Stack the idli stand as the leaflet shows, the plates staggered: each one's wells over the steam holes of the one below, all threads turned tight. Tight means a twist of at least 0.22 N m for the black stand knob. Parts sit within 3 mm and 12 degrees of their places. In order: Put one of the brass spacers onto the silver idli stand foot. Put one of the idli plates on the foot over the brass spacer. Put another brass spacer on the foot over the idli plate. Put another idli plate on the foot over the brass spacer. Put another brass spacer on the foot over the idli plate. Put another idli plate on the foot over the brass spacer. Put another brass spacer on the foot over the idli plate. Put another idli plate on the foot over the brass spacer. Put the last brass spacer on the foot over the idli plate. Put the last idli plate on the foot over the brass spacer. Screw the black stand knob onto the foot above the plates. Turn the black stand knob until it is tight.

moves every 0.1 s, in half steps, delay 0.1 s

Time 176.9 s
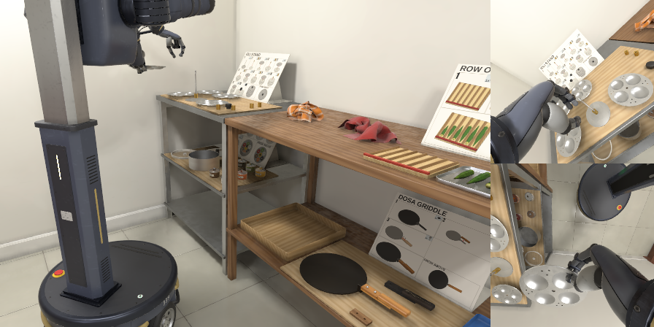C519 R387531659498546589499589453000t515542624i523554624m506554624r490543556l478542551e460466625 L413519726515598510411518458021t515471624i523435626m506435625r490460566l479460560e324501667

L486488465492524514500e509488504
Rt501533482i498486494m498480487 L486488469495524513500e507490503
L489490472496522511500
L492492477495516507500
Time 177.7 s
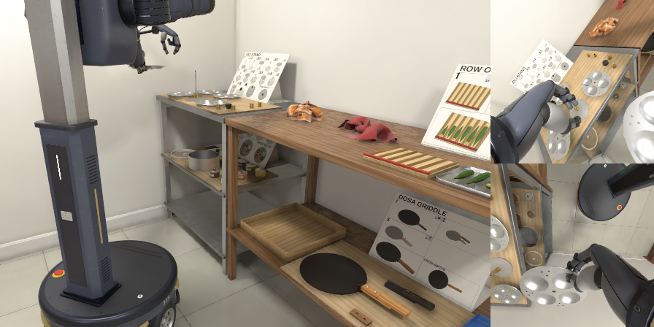C519 R387531659498546589499589454000t515541624i524554624m507554624r490543556l478542551e460466625 L408516713500600501401501486021t515471624i523435626m506435625r490460566l479460560e326497668

hold
hold
B502500500
B509500501
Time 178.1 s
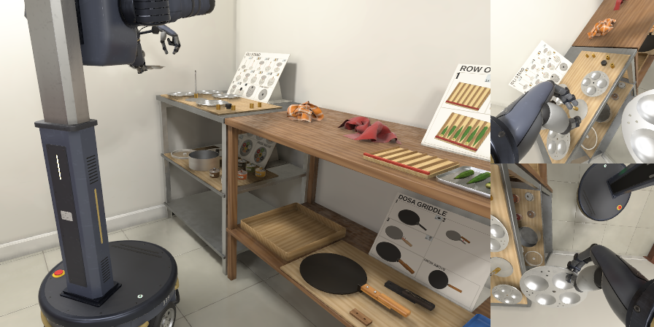C519 R387531659498546589499589454000t515541624i524554624m507554624r490543556l478542551e460466625 L408515713500600500401500487021t515471624i523435626m506435625r490460566l479460560e326497668

B519500502
Rt502533482i497487493 B530500503
L503506510497500501500 B540500503
B548500504
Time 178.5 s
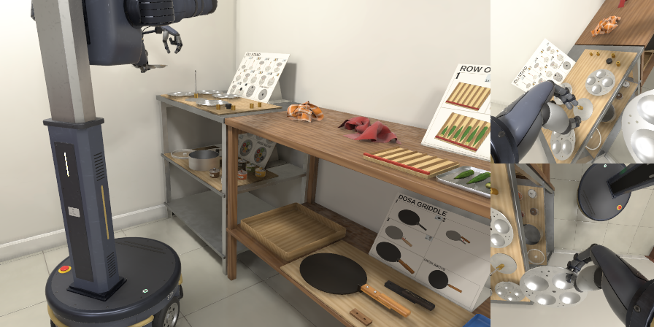C519 R390531668498546589500589454000t515541624i524553624m507554624r490543556l478542551e462466633 L410515722500600501401500486021t515471624i523435626m506435625r490460566l479460560e327497675

B554500505
Ri496489495 B559500506
B562500507
B563501507
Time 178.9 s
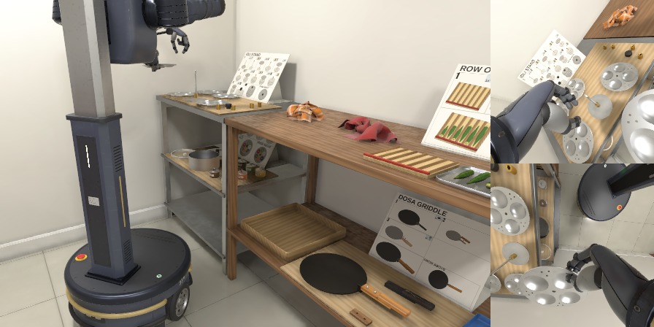C519 R396531692497546589500589454000t515541624i524553624m507554624r490543556l478542551e468466657 L416515746500600500401500485021t515471624i523435626m506435625r490460566l479460560e334497697

Rt503533482i496487494 B562501506
B559500504
B553500503
B546500505
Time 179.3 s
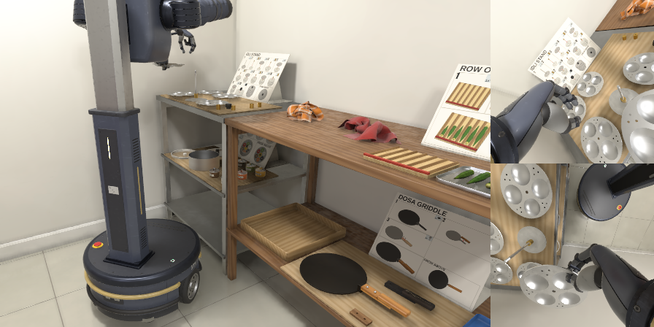C519 R402531719495547588501588453000t515541624i522554624m506554624r490543556l478542551e475466684 L421516774500600499401500483021t515471624i523435626m506435625r490460566l479460560e340497722

L498496493 B538500505
B529500503
B519500502
hold
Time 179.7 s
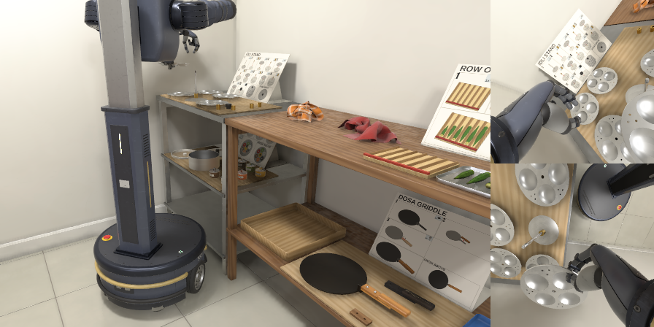C519 R406531734494547588501588453000t515541624i522554624m506554624r490543556l478542551e479466702 L423516789500600499402500482021t515471624i523435626m506435625r490460566l479460560e344497738

hold
hold
hold
hold
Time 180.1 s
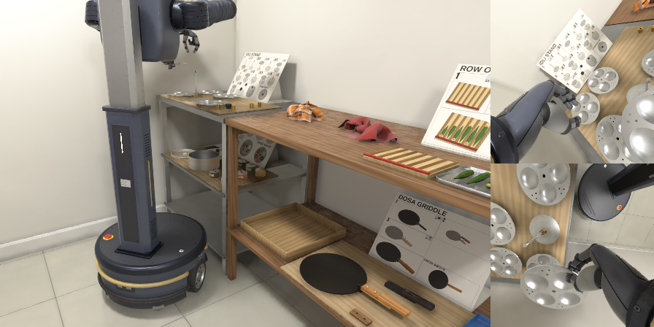C519 R405531734494546588502589454000t515541624i522554624m506554624r490543556l478542551e480466704 L423515788500600500402500482021t515471624i523435626m506435625r490460566l479460560e344497740

hold
hold
hold
hold
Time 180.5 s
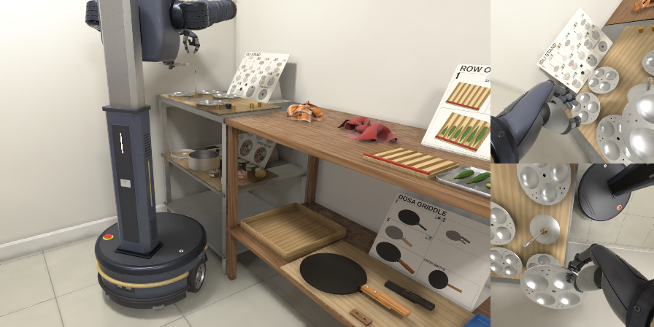C519 R406531734494547588501588453000t515541624i522554624m506554624r490543556l478542551e480466704 L423516789500600500402500482021t515471624i523435626m506435625r490460566l479460560e344497740

hold
R502500501502508501500
R506498500502516501500
R510496497503526499500
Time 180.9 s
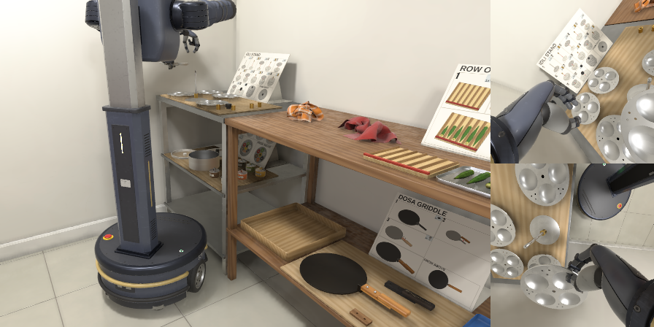C519 R406531734497546589499589454000t515541624i522554624m506554624r490543556l478542551e479466704 L423515789500600500402500482021t515471624i523435626m506435625r490460566l479460560e344497740

R512494496503538499500
R514494497503548499500
R516496498503552497500
R520500499503554497500
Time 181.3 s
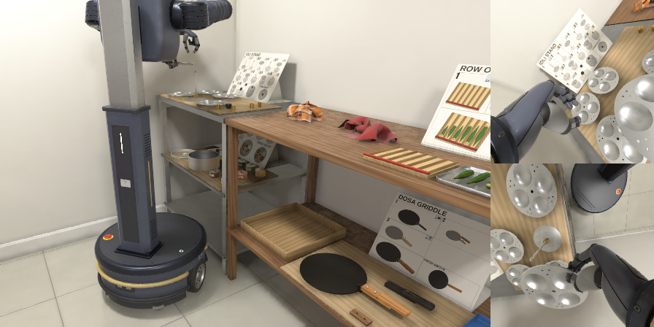C519 R410530734525545586486589457000t515541624i522554624m506554624r490543556l478542551e474466706 L423515789500600500402500482021t515471624i523435626m506435625r490460566l479460560e344497740

R520504499503554497500
R519508501503554497500
R519512501503554497500e480526507
R519512501503548497500e489552506
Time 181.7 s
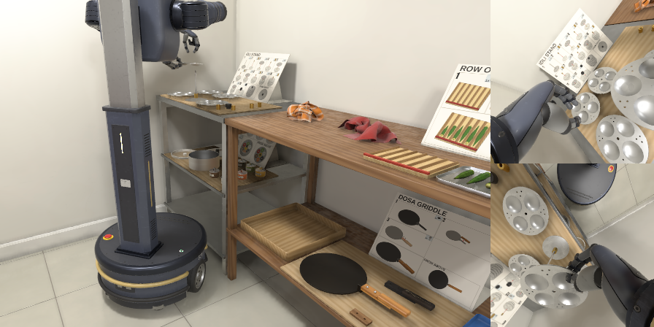C519 R416531733559542569472591468000t515541624i522554624m506554624r490543556l478542551e468468708 L423515789500600500402500482021t515471624i523435626m506435625r490460566l479460560e344497740

R516510502501540496500e496564505
R512510502501530498500e497544501
R508506501501520498500
R503500499503510499500
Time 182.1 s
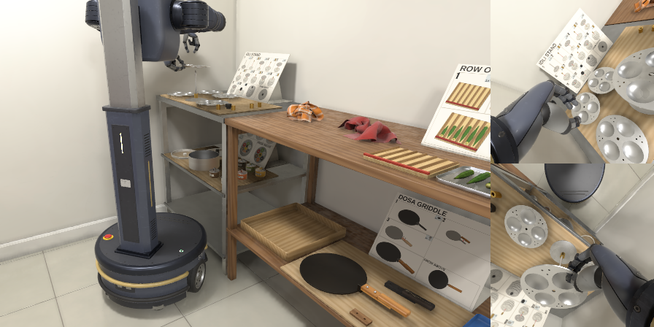C519 R420534733576541550466591477000t515541624i522554624m506554624r490543556l478542551e466479709 L423515789500600500402500482021t515471624i523435626m506435625r490460566l479460560e344497740

R501500498
R500500500501500498500
hold
hold
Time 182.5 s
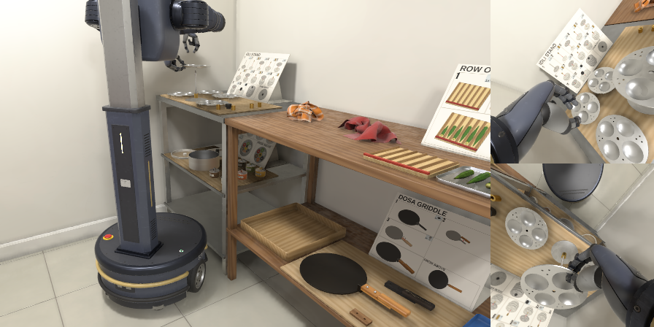C519 R420534733578541548466591478000t515541624i522554624m506554624r490543556l478542551e466480709 L423515789500600500402500482021t515471624i523435626m506435625r490460566l479460560e344497740

hold
R498508499500500500500
R497518501499500502500
R497520501
R500518500
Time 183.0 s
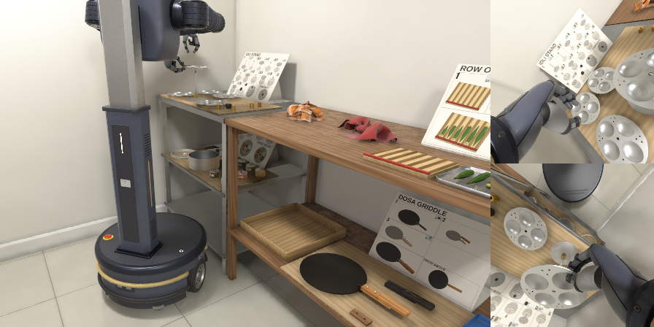C519 R420536733578541548465591478000t515541624i522554624m506554624r490543556l478542551e466481709 L423515789500600500402500482021t515471624i523435626m506435625r490460566l479460560e344497740

R500518500
R500518500500500500500e501526498
R501518498e503532497
R501516498e499528497
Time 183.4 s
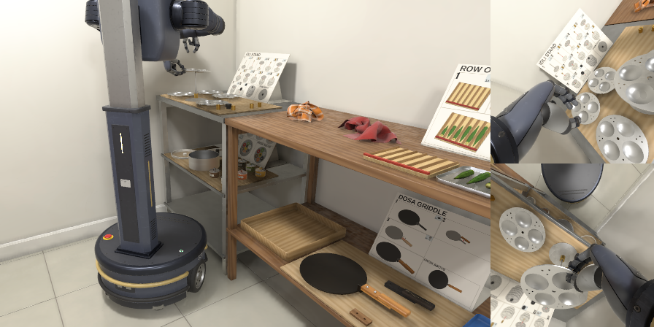C519 R420540733578542547465591478000t515541624i522554624m506554624r490543556l478542551e466485709 L423515789500600500402500482021t515471624i523435626m506435625r490460566l479460560e344497740

R500508500
hold
hold
R500522500497500501500
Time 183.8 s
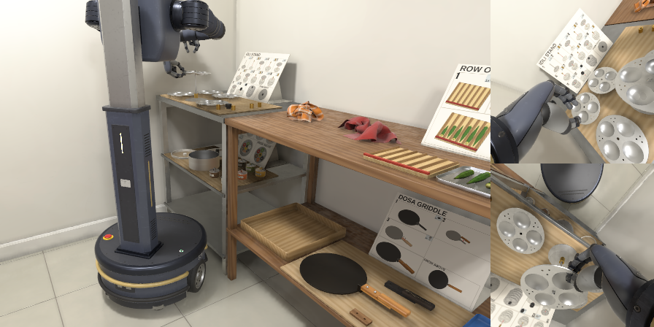C519 R420543733578542547465591477000t515541624i522554624m506554624r490543556l478542551e466488708 L423515789500600500402500482021t515471624i523435626m506435625r490460566l479460560e344497740

R500548500496500505500e505538493
R503568499495500507500e509554488
R502576501495500507500e507548488
R502574501495500507500e504538489
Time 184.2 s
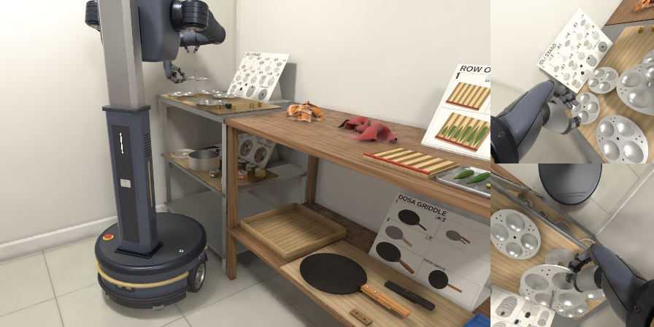C519 R420552733576546546462589475000t515541624i522554624m506554624r490543556l478542551e467496707 L423515789500600500402500482021t515471624i523435626m506435625r490460566l479460560e344497740

R501566498497500507500e506532490
R501552498497500507500
R502534501
R502516501499500502500
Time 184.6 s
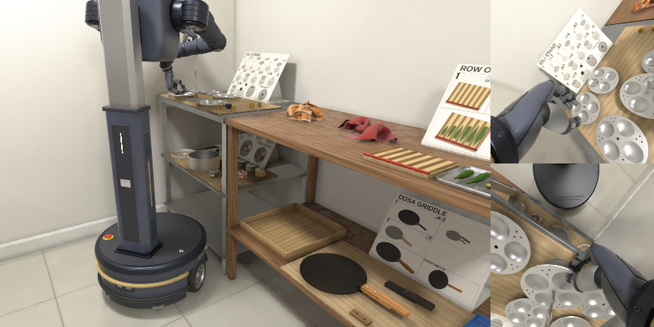C519 R420568733574552544457586472000t515541624i522554624m506554624r490543556l478542551e468504704 L423515789500600500402500482021t515471624i523435626m506435625r490460566l479460560e344497740

hold
hold
hold
R498500499500498500500t500518493i500493497m499489494 L495506496499510504500t500501500i500499500m500499500
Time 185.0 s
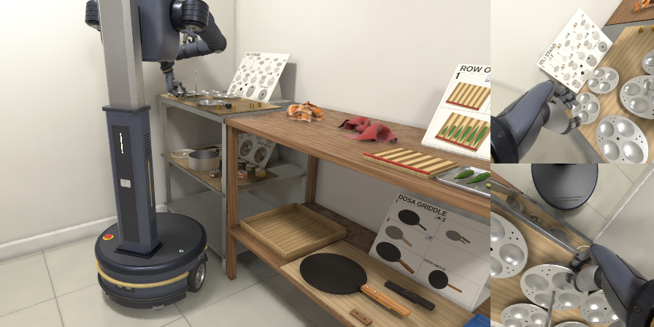C519 R420569733573552544456585472000t515541624i522554624m506553624r490543556l478542551e468504704 L423515789500600500402500482021t515471624i523435626m506435625r490460566l479460560e344497740

Rt499500500i500499500m500499500 L490516492497524507500
Rt500499500i500502500m500501500 L483526487497542514500
Rt500498500i500503500m500503500 L477536482497554518500
Rt500498500i500504500m500504500 L476540480498562521500
